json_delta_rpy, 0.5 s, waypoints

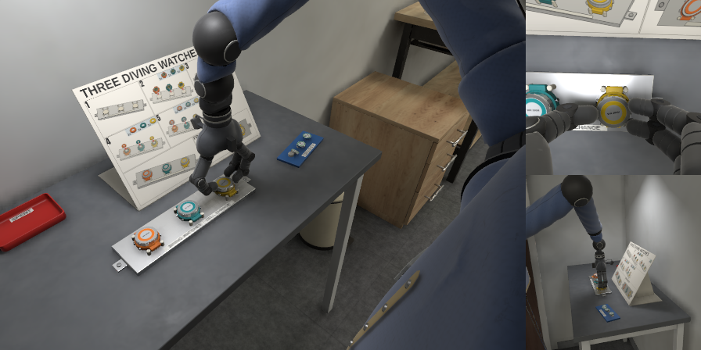R 628 -142 918, 0 0 -100, -4 -100 0, 37, tips 0 -31 159, 15 28 160, -15 28 160. Base. Camera 109 281 1511, 51 -56 -65, -74 -68 0

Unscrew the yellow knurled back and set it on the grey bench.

{"arm": {"position": {"x": 0.0, "y": -0.2, "z": 6.2}, "rotation": {"roll": 0.4, "pitch": -0.3, "yaw": 2.1}, "grip": 0.14, "thumb": {"thumb_x": 0.0, "thumb_y": 9.3, "thumb_z": -4.1}, "index": {"index_x": 0.0, "index_y": -8.6, "index_z": -3.2}, "middle": {"middle_x": 0.0, "middle_y": -8.6, "middle_z": -3.2}}}
